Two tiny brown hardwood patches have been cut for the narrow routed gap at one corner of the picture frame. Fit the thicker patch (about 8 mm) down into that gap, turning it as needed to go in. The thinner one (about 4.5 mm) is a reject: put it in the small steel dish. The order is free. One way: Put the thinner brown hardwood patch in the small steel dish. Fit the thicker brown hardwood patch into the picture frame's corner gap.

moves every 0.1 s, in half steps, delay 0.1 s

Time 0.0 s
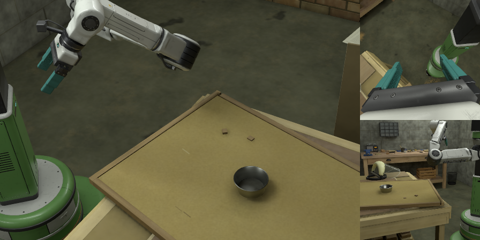C540 R386727568433573488474491596094e480739611

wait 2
R501502502e503496505
R504504502499502503500e510492515
R508508504501504504500e517490525
R512512506502504506500e524490535
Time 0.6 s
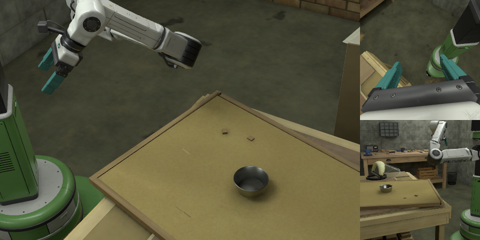C540 R387728568432572489475491596094e483738614

R515516507500504507500e529484546
R520520508500504510500e535484558
R525520507499502513500e537482567
R531524506499498516500e539480578
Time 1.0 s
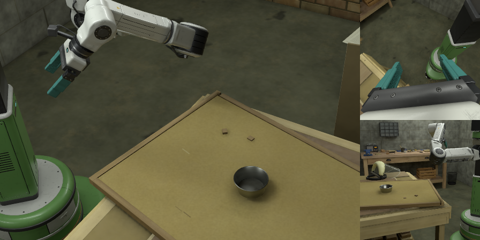C540 R391733570426567491478489597094e490735625

R537524504500494517500e536472587
R546526503499490520500e533470597
R553526500496486522500e528472604
R561528497493480522500e522472609
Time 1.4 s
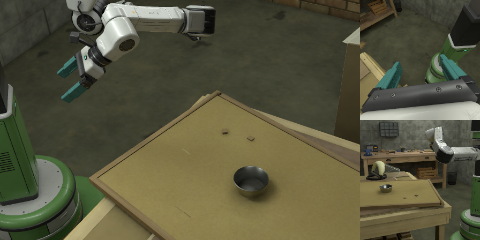C540 R400738570418556485473487595094e497729645

R570528493493474522500e515472609
R580532493492468520500e507470612
R591532495489462520500e499472615
R600534497489458515500e492472615
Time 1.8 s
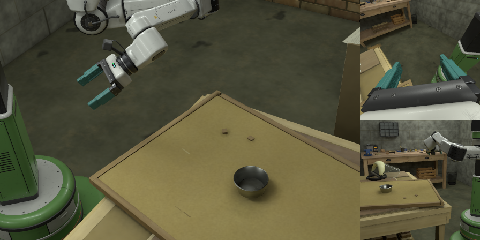C540 R417745569417541463454487588094e499723669

R608536501489454512500e484472611
R609538507491454508500e479472600
R612538515493454505500e474474593
R609538520493454500500e471476585
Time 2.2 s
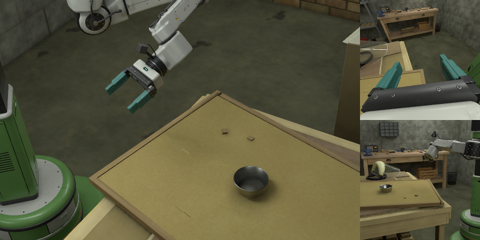C540 R441753570432532434428488569094e495718691

R601538527494456499500e471480574
R589534531496462498500e472480561
R577530530499468496500e474480550
R560524527501474497500e478486539
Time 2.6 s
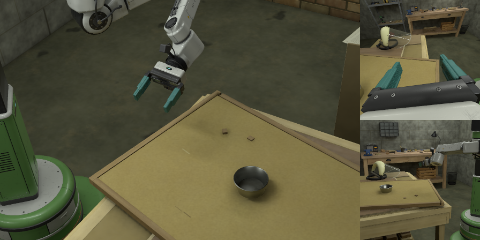C540 R460760576454530416411492546094e489715705

R544518521501480497500e483488529
R526512513501488497500e490492517
R509504506e496496505
hold
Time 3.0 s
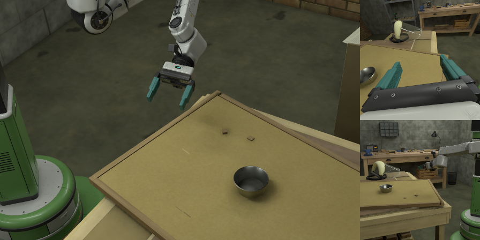C540 R467763579463531412407493537094e487713709

hold
R500500500
hold
R503498498498498501500
R512492489494494502500
R530482480488486501500
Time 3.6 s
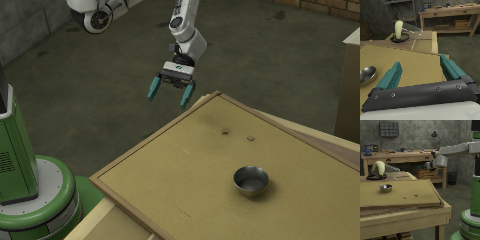C540 R468763578465529411407493535094e487715710

R550474470484476501500e505510494
R571470463481466501500
R593472462481456501500
R610478470483448500500e510536490
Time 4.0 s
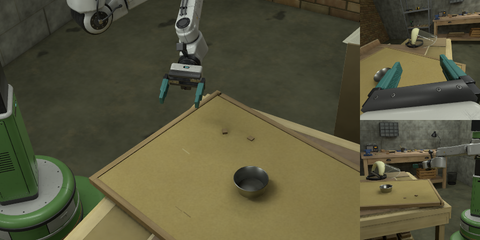C540 R483757571487517402401495513094e489718708

R626492481490442500500e512546492
R635510494499438503500e513546486
R632530511509438506500e509544489
R619552525521442510500e510550486
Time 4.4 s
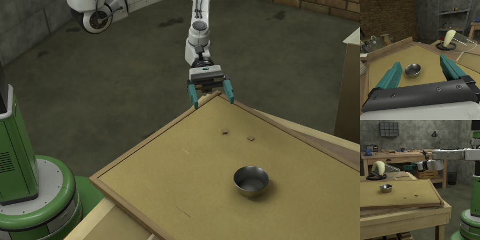C540 R510759569529515406405494469094e491727705

R601570537531446513500e510548486
R577582544537454518500e507542483
R550588548539466522500e505538487
R529582546539476522500e504534485
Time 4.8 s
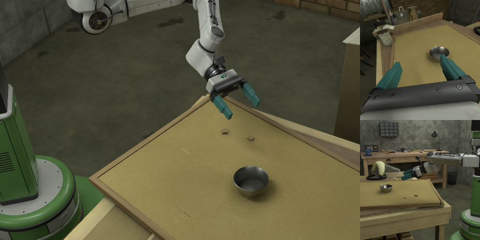C540 R528775578554542427421495438094e492737703

R511570541536484521500e504528488
R499558534531490520500e503524486
R494542526521494517500e501518494
R493524515512498511500e501510497
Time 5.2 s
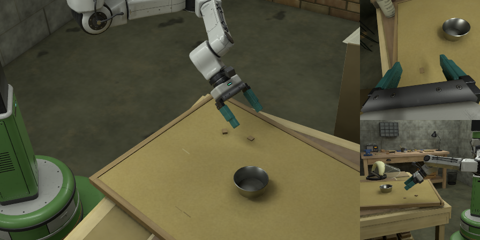C540 R529788585552564444427499432094e493742701

R496510505e501504497
R500502500503500501500e501502494
Re501502497
hold
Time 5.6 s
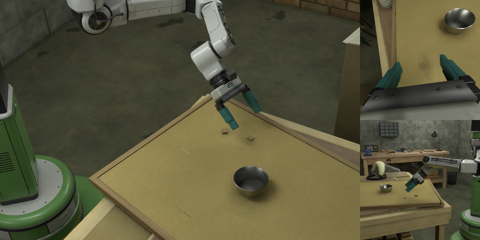C540 R529790586551567446427500431094e493743700

R500500500500500500460
R502512496500500500460
R508528490500500500460
R514544485
R517552483
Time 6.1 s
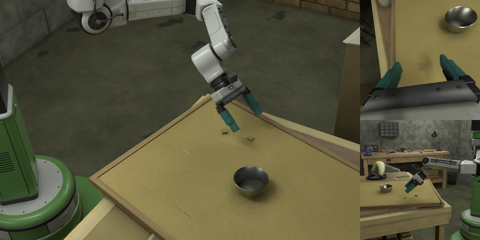C540 R530794585551567446427500431091e493746698

R513548486500502500460
R507536493500502500460
R503522498500500500467
R502514499
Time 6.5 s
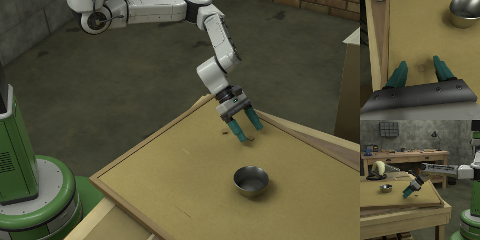C540 R532803582550567446427500432055e493751695

hold
hold
R500498500500500500464
hold
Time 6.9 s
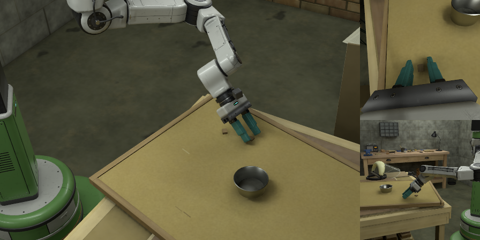C540 R532804582550567446427500432032e493752695

hold
hold
hold
hold
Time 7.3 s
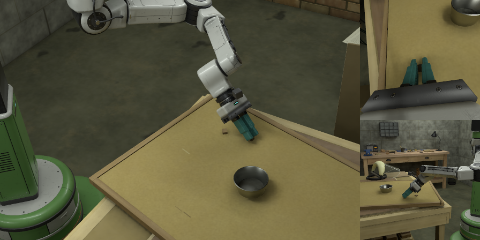C540 R532804582550567446427500432014e493752695

R498490497
R498476489
R495458472
R494444453500498500500
R493442430501496502500
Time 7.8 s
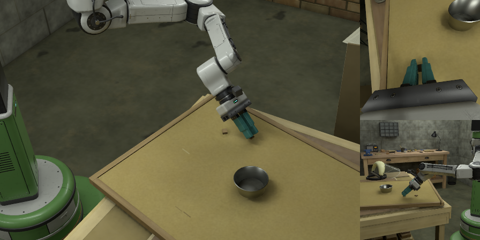C540 R532798578550567446427500432014e495747690

R491450414501494502500
R489462403501494502500
R487470397501496502500
R488480394503496501500
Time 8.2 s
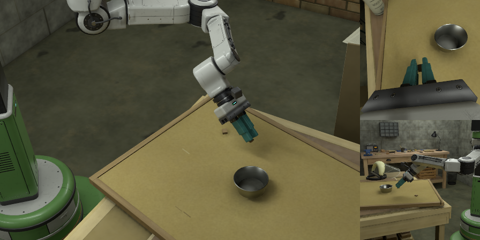C540 R530788559551569449430499429014e499742669

R489490396503496501500
R489500403501496502500
R489508418501496502500
R492512442501496502500
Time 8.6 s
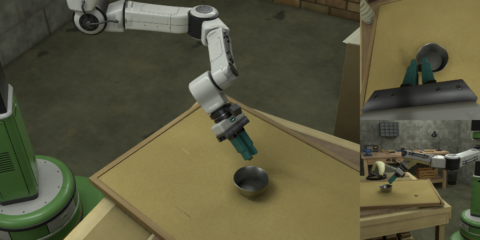C540 R527787538552570451432500427014e497741647

R494510467
R498506487
hold
hold
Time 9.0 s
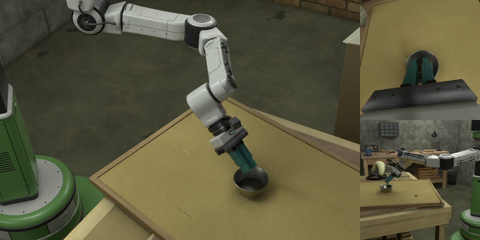C540 R526789531552571452433500426014e496742642

hold
hold
hold
R501498502
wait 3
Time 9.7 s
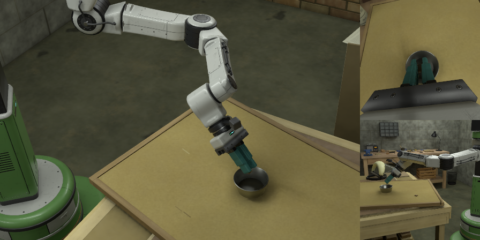C540 R526789532552571452433500426014e496742643

R505510494
R514524488
R514542488
R510550490
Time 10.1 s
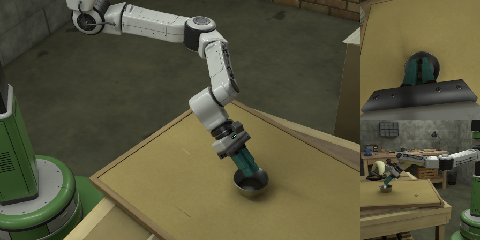C540 R528794530552571452433500426014e495745640

R505548494e495518489
R502536496
R500522500
R500512500500500500511
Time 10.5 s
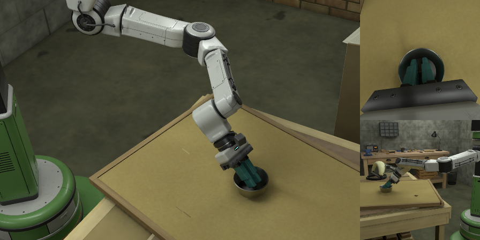C540 R529802529552571452433500426014e494748639

R500504500
hold
hold
hold
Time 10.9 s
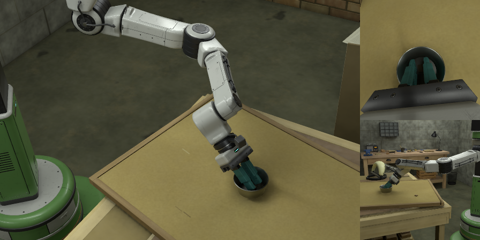C540 R529803529552571452433500426025e494749639

hold
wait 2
R499490503499498503500
R499476506502496506500
R497460514504490512500
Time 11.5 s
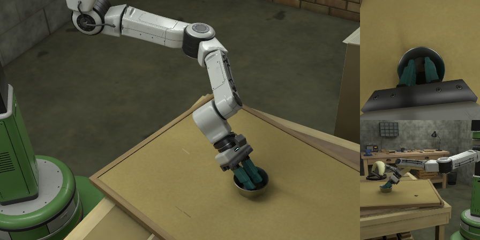C540 R529800529551572453434499425025e494748639

R496450522505484518500
R493448536509480523500
R490452548511478526513
R488462560509478528500
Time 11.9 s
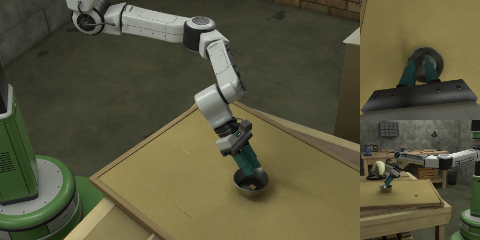C540 R528790537545582465445494417025e495741640

R485472569509476528500
R481482579509476528500
R480488584509478528500e510492546
R479498590509478528500e510496549
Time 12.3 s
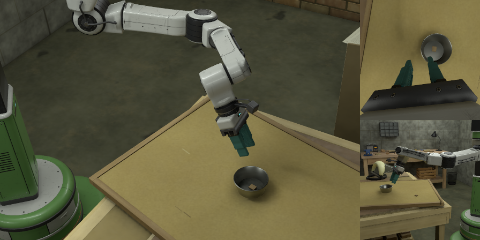C540 R524785553532592477462490408038e497739649

R479506590509476528500e508502550
R478514591509476528500
R479516590509478528500
R479522585510478529500
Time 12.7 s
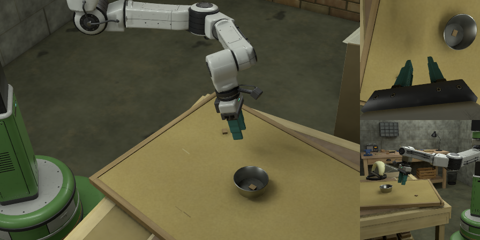C540 R520787572516598487480490403038e499741661

R479528578510476529500
R483532570509476528500
R484534562509478528500e497522534
R487536548510480525500e496522522
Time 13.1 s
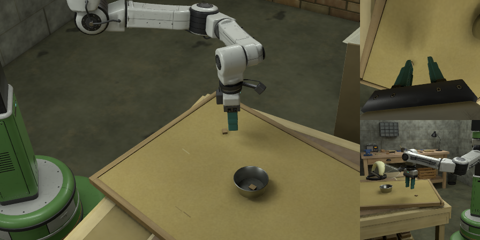C540 R516794587497600495498495400038e498747669

R491534536508482522500
R493528522505488514500
R496518512503494508500
R498510504502498503500
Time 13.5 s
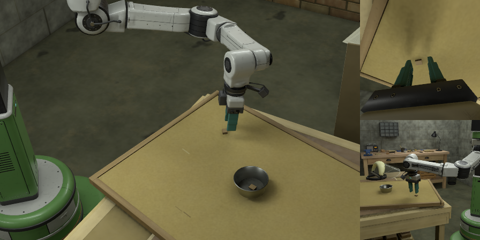C540 R515800593486599498508499400038e498751672

hold
hold
R500498500
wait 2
R498508501
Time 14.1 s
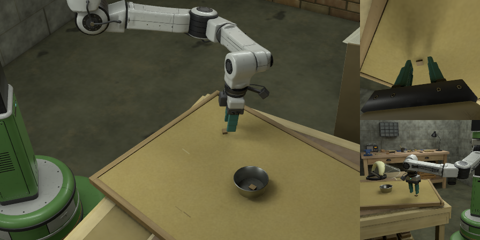C540 R515800593486599499508500400038e498751671

R499516503500498500500
R501524504
R501526504
R499522503
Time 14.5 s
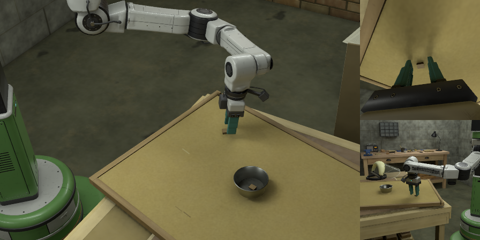C540 R515805594486599499509500400038e497754672

R498512501
hold
hold
R500500500500500500494
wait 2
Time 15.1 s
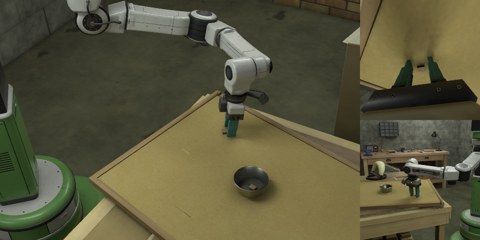C540 R515807594486599499509500400038e497755672

hold
R500500500500500500494
hold
R500498500500500500494
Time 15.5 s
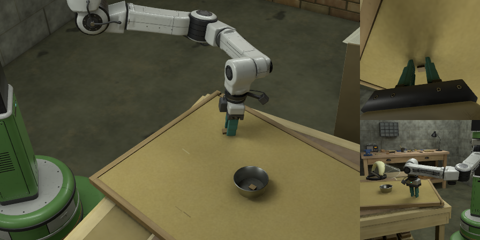C540 R515807594486599499509500400026e497755672

hold
R499498498500500500494
hold
R500500500
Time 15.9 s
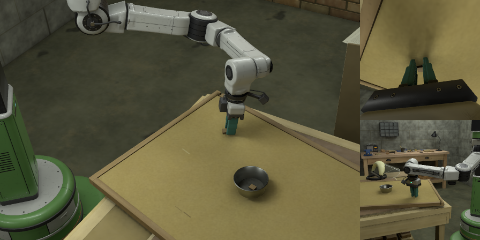C540 R515807594486599499509500400018e497755672

hold
R500500500500500500494
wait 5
R497500499
hold
hold
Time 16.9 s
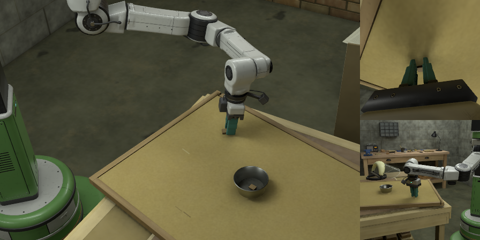C540 R515807594486599499509500400018e497755672

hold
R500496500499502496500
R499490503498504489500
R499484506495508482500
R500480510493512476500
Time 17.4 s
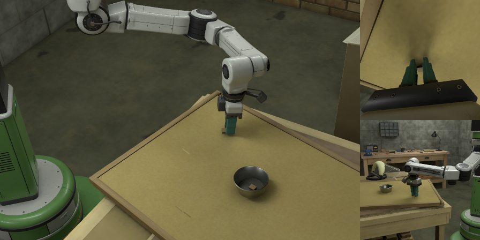C540 R515805594493600497506497400018e497754675

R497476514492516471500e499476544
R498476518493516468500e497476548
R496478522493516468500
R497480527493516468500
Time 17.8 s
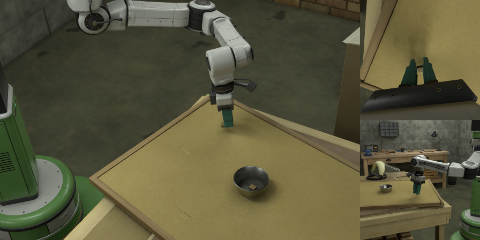C540 R514800598515598491493492401019e496750685

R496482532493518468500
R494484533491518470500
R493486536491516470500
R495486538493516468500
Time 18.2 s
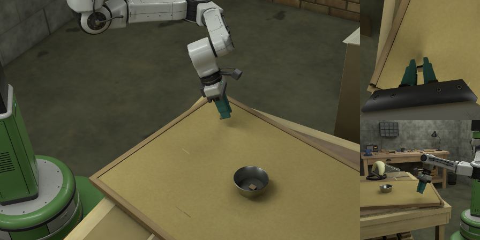C540 R513797605536592481478489403019e493749698

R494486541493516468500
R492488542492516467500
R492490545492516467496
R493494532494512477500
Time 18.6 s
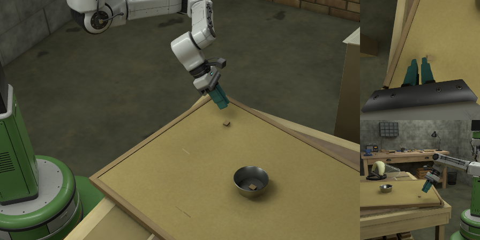C540 R512794614554579471464490407012e485749714

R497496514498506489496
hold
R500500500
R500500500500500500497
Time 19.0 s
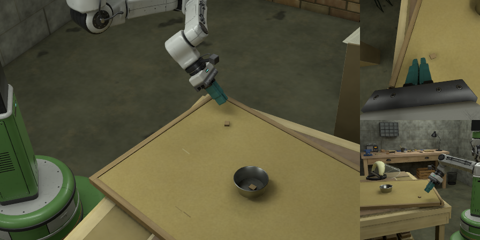C540 R512794616557576468461491408007e483749717

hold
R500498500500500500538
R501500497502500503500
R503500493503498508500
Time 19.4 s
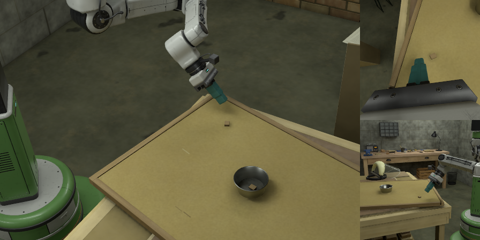C540 R512794616556577469461491408000e483749717

R506500488506496515500
R507500483509492523500
R508498477512490531500
R510496476511490534500
